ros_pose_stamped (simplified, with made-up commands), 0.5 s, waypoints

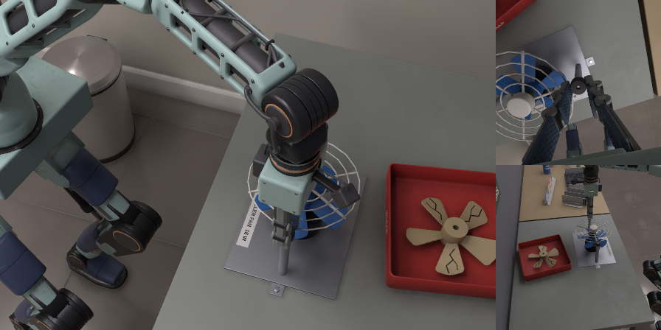R 621 10 150, 0 0 -100, 12 -99 0, 24. Base. Camera 822 -453 1018, -29 50 -82, 86 51 0
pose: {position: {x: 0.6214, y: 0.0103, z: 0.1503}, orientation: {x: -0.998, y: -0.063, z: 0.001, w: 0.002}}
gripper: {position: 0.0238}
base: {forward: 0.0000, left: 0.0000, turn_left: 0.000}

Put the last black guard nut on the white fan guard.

pose: {position: {x: 0.6214, y: 0.0104, z: 0.1508}, orientation: {x: -0.999, y: -0.041, z: 0.002, w: 0.001}}
gripper: {position: 0.0150}
base: {forward: 0.0001, left: 0.0000, turn_left: 0.000}
